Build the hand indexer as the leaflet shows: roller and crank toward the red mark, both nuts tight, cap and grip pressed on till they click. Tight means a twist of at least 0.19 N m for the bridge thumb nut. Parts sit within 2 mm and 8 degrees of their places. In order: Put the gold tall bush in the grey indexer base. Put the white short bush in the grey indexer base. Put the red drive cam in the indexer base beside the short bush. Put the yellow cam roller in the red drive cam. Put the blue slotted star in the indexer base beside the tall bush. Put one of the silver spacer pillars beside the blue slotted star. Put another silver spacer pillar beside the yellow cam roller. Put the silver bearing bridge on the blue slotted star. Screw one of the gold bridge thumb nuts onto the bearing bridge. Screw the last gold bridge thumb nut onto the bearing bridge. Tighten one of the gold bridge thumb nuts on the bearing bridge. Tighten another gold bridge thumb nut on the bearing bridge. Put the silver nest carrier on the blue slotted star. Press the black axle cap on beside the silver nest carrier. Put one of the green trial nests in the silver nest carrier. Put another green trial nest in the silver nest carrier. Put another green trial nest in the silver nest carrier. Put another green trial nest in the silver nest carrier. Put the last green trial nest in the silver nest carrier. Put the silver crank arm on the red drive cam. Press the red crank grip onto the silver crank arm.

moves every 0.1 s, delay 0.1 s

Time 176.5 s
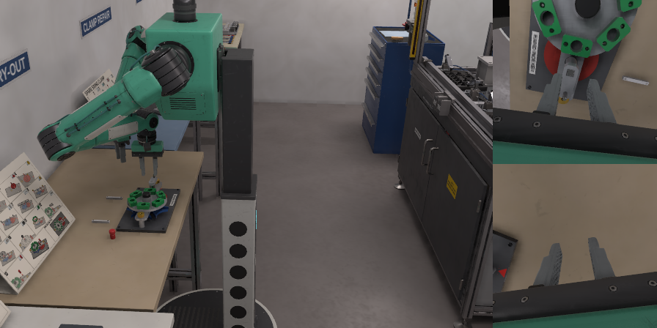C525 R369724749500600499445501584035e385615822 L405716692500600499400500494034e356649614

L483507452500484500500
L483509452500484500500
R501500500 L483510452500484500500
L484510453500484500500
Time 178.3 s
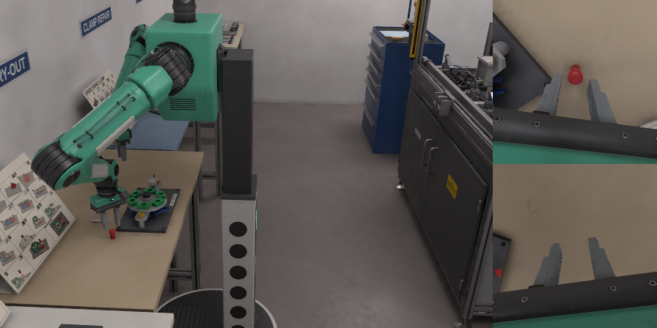C525 R369724750500600499447501585035e387614824 L383736637500600500426501433034e379638554

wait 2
L500510500
L501519500
L501518499
L501512499
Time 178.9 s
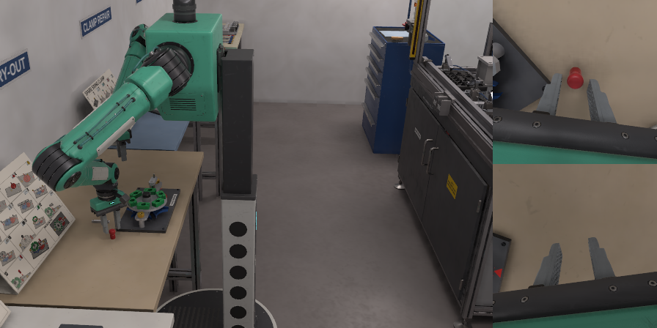C525 R369724750500600499447501585035e387615824 L382740637500600500426501433034e379640555

L501506500500500501500
hold
hold
L501499499500500500466
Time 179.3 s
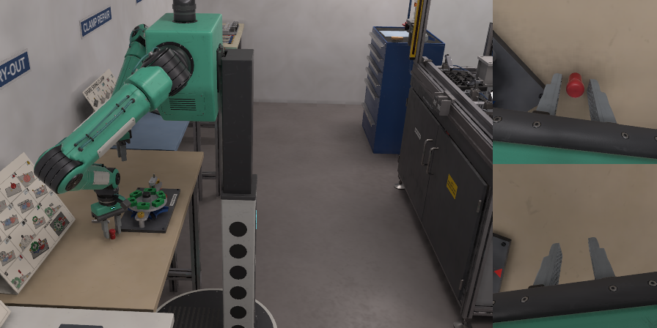C525 R369724750500600499447501585035e387614824 L382743637500600500426500433034e379642556

hold
hold
hold
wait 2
L501485503500499500500
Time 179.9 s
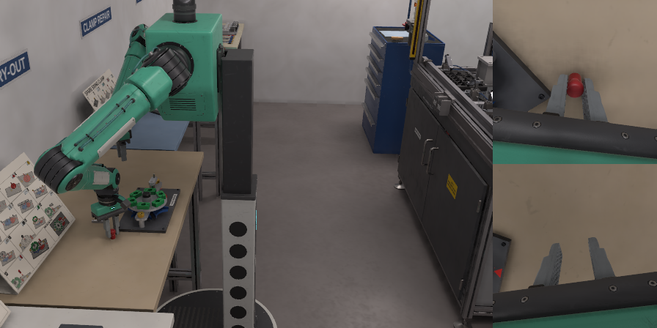C525 R369724750500600499447501585035e387614824 L382743637500600500426500433020e379641556

L503470508500497500500
L506464519500494500500
L510467530499490500500
L512470540499487500500
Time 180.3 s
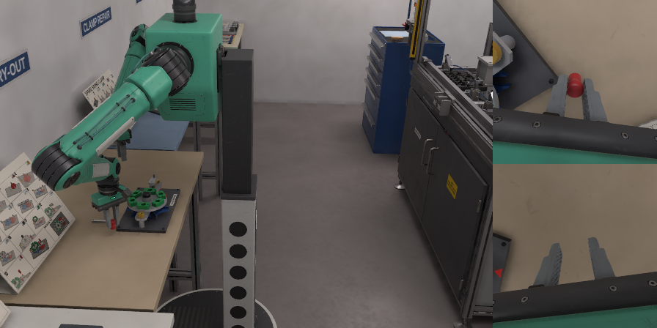C525 R369724750500600499447501585035e387614824 L384731642500600500431500428019e376641558

L513474544499486501500
L515477546499485501500
L517480546499485501500
L519483547499485501500
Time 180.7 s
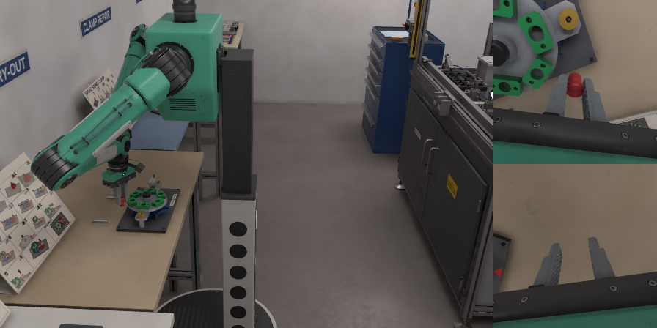C525 R368724750500600499447501585035e387614824 L389721659499600499445499416019e371648571

L520485547499485501500
L520486547499485501500
R501499499 L520487547499486500500
L521488548499485500500
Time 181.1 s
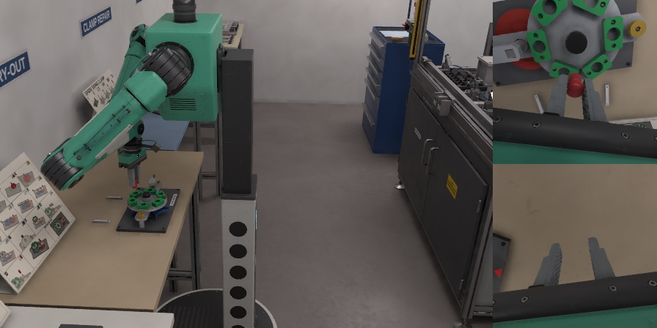C525 R369724750500600499447501585035e387614824 L397715680498600496466496406019e368659594

L520489546499485501500
L519493541500487501500e502507551
L516498534500490500500e493494545
L511507523500493500500e491490531
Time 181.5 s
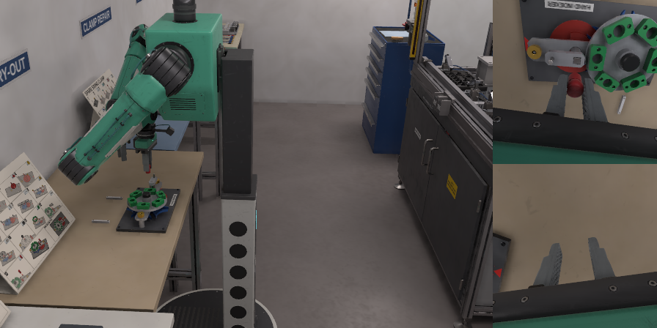C525 R369724750500600499447501585035e386614824 L406710702499600494489494401019e369666623

L506513511500496500500e497496515
L503509503
hold
L501499499500500500500
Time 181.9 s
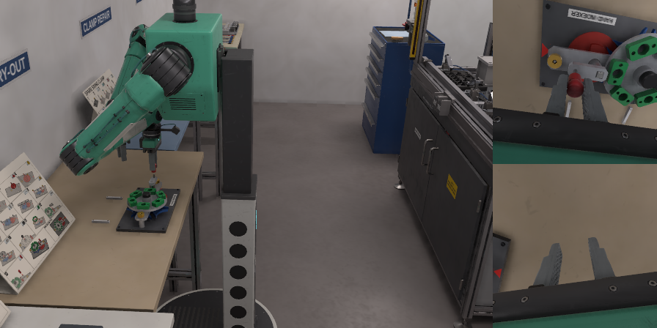C525 R368724750500600499447501585035e386615823 L408714707499600494494494400019e368665627

hold
L501500499
L501503498
L501506498
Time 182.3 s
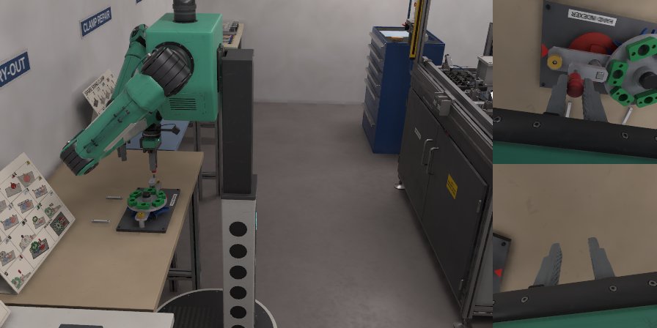C525 R369724750500600499447501585035e386615824 L409715707499600494494493400019e369665627

L501508498
L501508498
L501508498
L501508499
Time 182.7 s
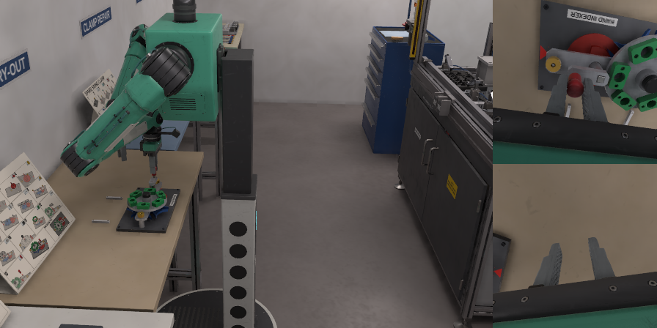C525 R369724750500600499447501585035e386615824 L408718707499600493494493400019e369666626

hold
L501501499
hold
hold
L501501499498500500500
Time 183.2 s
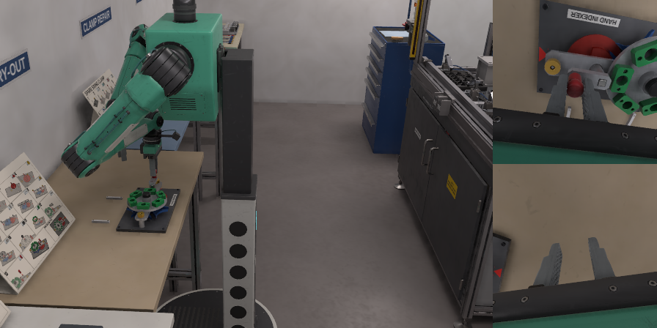C525 R369724750500600499447501585035e386615824 L408720707499600494494494400019e370666626

L501503499495500500500
L501505500495500501500
L501506500495500501500
L501506499495500500500
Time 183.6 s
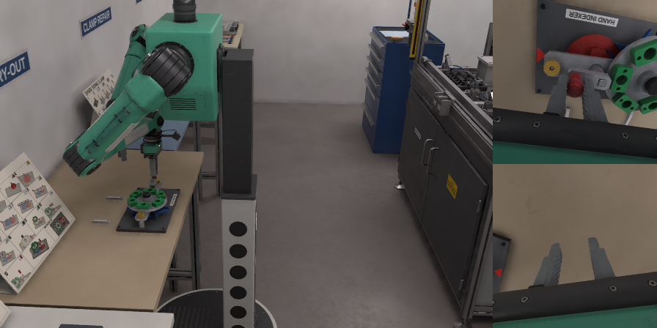C525 R369724750500600499447501585035e386614824 L408721707498599488494488401019e370666630

L501507499495500500500
L501508499495500500500
L501509499496500500500
hold
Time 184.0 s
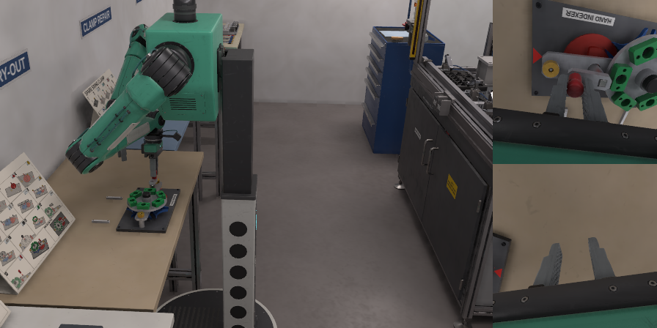C525 R369724750500600499447501585035e386615823 L408722708498598479494479402020e371667635

hold
L501504497504500500500
L501500496509500500500
L501496495513500499500
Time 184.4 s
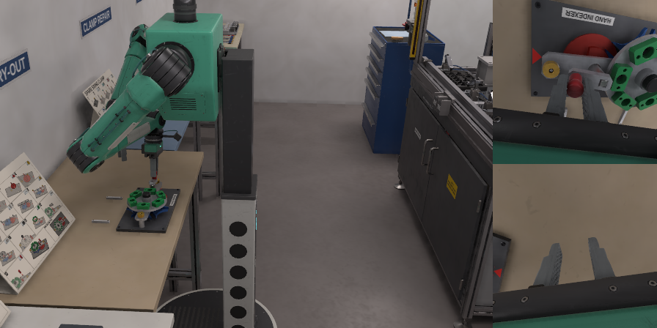C525 R369724750500600499447501585035e386615823 L408722708498598481494481402020e371667634

L501494495515500499500
L501495496513500499500
L501496497509500499500
hold
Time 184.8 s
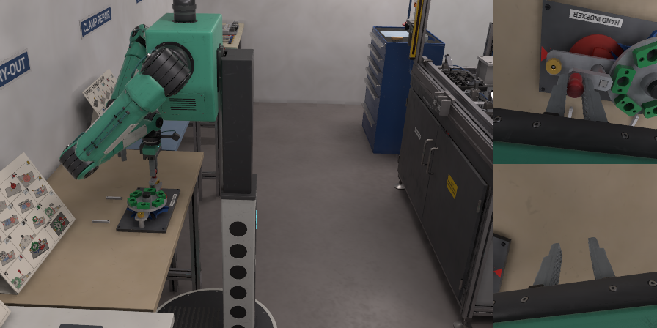C525 R368724750500600499447501585035e386615824 L408720707499600500494500400019e369666622

L501499499501500500500
hold
hold
hold
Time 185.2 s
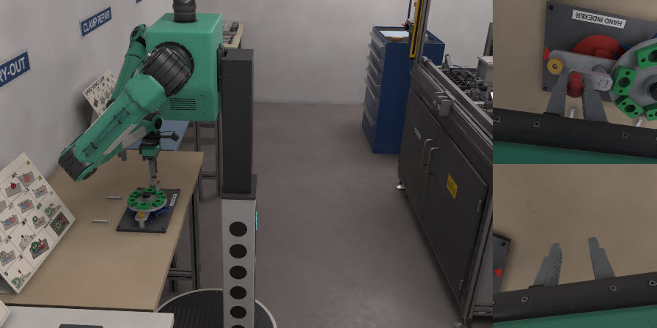C525 R369724750500600499447501585035e387614824 L408719706500600504494504400019e369666620

hold
L501499498
hold
hold
L501500498501500500500
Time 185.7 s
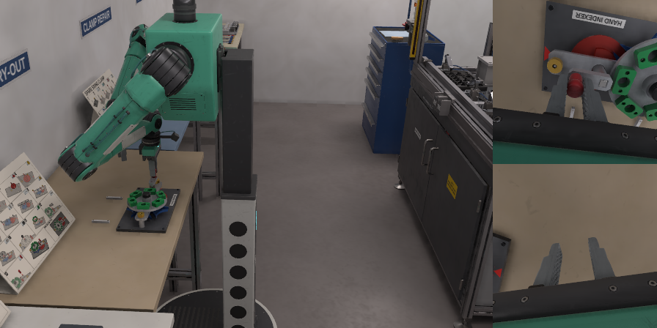C525 R369724750500600499447501585035e386614824 L408719706500600504494504400019e369666620

hold
hold
L501500498498500500500
L501500499496500500500
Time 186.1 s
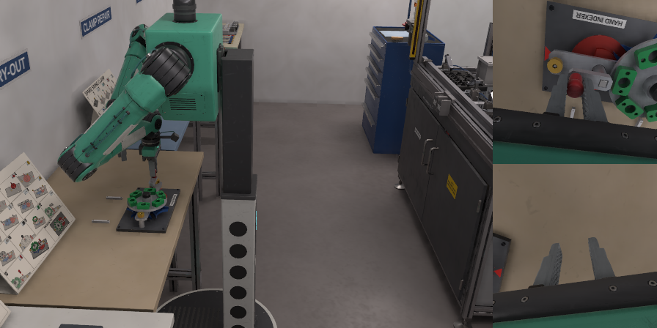C525 R369724750500600499447501585035e386615824 L408719706500600505494505400019e369666619

L501500499495500500512
hold
hold
hold
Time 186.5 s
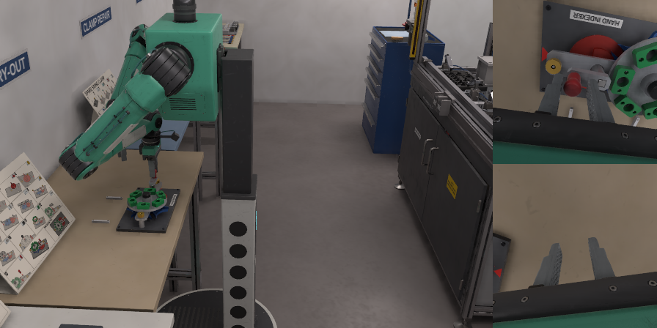C525 R369724750500600499447501585035e386615824 L408720706500600500494500400031e369666622

L501498499
L501489499
L500478499
L497467500
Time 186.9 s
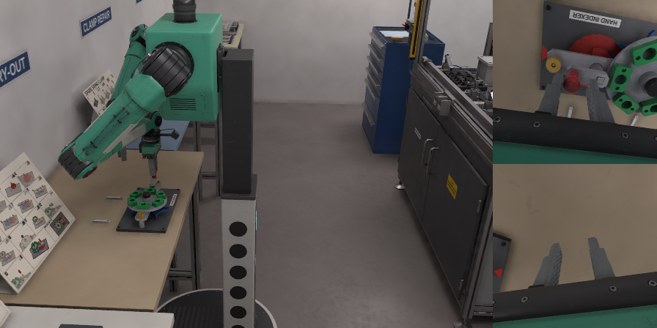C525 R369724750500600499447501585035e386615824 L408717706500600500494500400031e369666622

L493460500
L486457500
L481460500e476469506
L482467500e476467505
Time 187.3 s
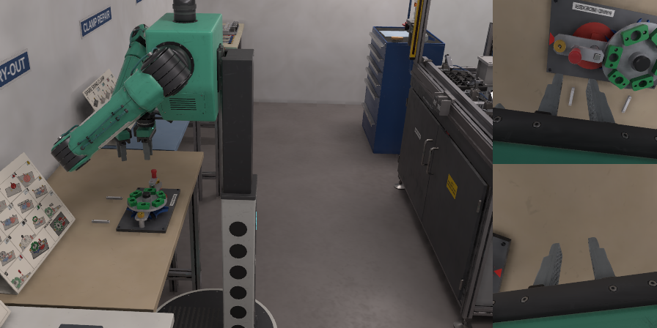C525 R369724750500600499447501585035e386615824 L402697707500600500494500400031e360656624

L487476500e481472503
L494487499e489483502
hold
hold
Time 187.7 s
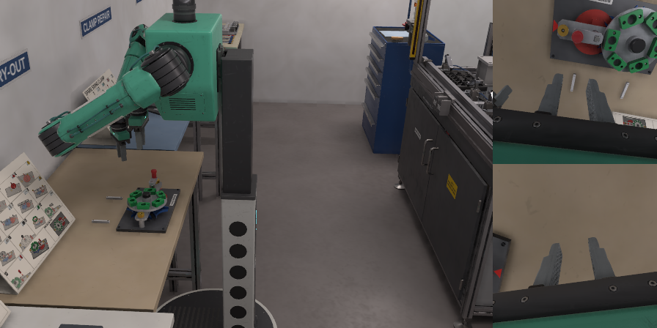C525 R369724750500600499447501585035e386615824 L399691707500600500494500400031e355648625

hold
hold
hold
hold
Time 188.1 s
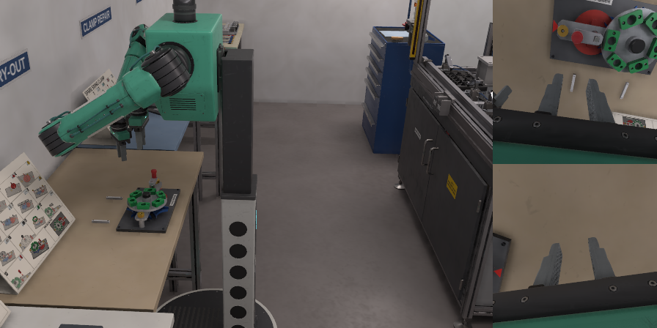C525 R369724750500600499447501585035e387615824 L399691707500600500494500400031e355648625

hold
hold
hold
hold
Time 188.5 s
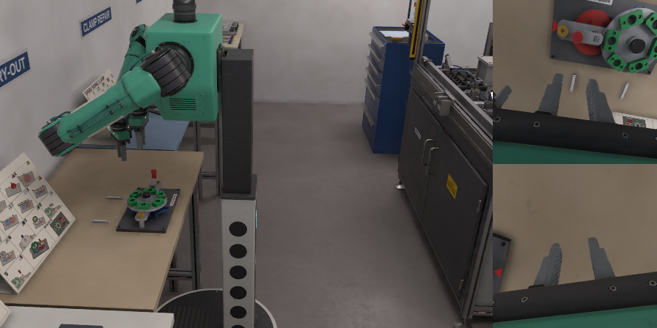C525 R369724750500600499447501585035e387615824 L399691707500600500494500400031e355648625

done
